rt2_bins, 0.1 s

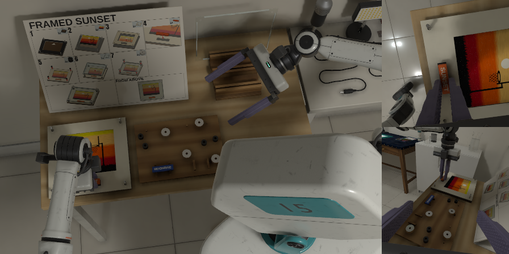R 437 -168 978, 20 88 -44, 98 -22 0, 128. L 506 224 835, 0 0 -100, 87 -50 0, 15. Base. Camera 41 234 2131, 31 -23 -92, -61 -80 0

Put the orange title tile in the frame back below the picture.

0 128 128 128 128 128 128 0 128 128 127 134 133 128 231 128 128 128
